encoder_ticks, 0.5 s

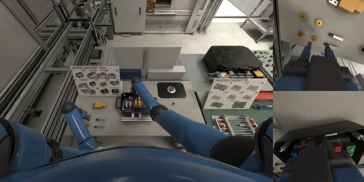R joints -24 33 47 0 -80 24, 566 -1 62, 0 0 -100, 0 -100 0, 23. L joints 35 -6 110 0 -104 -25, 334 398 113, 0 0 -100, 17 -98 0, 48. Torso joints 845. Base. Head 0 58. Camera 94 -1 906, 53 0 -85, 0 -100 0
1777,2423,2584,2048,1133,2319,23,2451,1979,3300,2046,865,1759,48,845,0,0,2048,2047,2708

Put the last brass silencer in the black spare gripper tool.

1777,2420,2583,2048,1139,2319,38,2450,1980,3299,2046,864,1760,48,845,0,0,2048,2048,2709
